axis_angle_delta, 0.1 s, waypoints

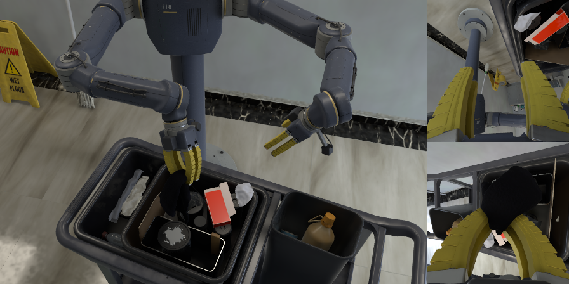R 787 12 1165, 57 15 -81, -43 -78 -45, 8. L 665 286 1188, -32 -39 -87, 78 -63 0, 78. Camera 1398 59 2085, -63 3 -78, 4 100 0

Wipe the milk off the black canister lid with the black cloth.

right position: -0.1 0.1 -5.9; rotation: 0.20 -0.98 -0.07 0.1; gripper: 0.5
left position: 0.0 0.0 0.0; gripper: 7.8
